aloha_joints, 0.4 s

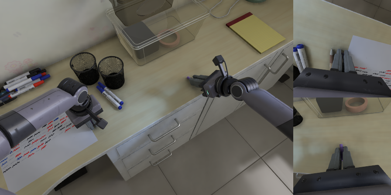R joints 84 -10 -103 34 114 -28 157, 644 141 18, 45 65 -62, 82 -57 0, 11. L joints -32 117 10 101 110 -63 67, 393 460 14, 0 -1 -100, -78 62 0, 8. Torso joints 212. Camera 158 197 687, 48 14 -86, 23 -97 -3
[-0.557, 2.040, 0.170, 1.761, 1.928, -1.096, 1.172, 0.09, 1.459, -0.182, -1.801, 0.601, 1.995, -0.483, 2.746, 0.12, 0.212]

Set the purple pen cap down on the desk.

[-0.563, 2.042, 0.174, 1.756, 1.932, -1.097, 1.168, 0.00, 1.444, -0.192, -1.791, 0.577, 1.998, -0.488, 2.722, 0.00, 0.211]
